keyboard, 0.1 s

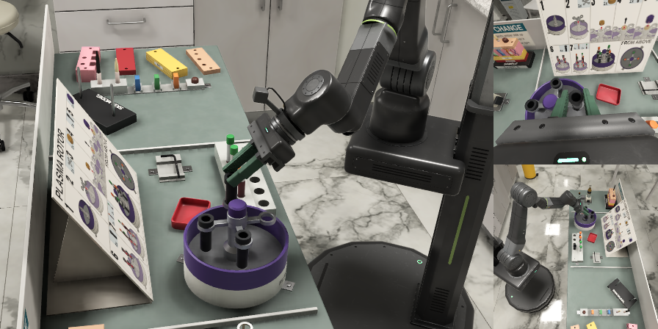R 0 734 1051, -72 68 -17, -24 0 97, 28. Base. Camera 932, 2 56 83, 100 -4 0

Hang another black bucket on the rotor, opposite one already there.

> f12 x5
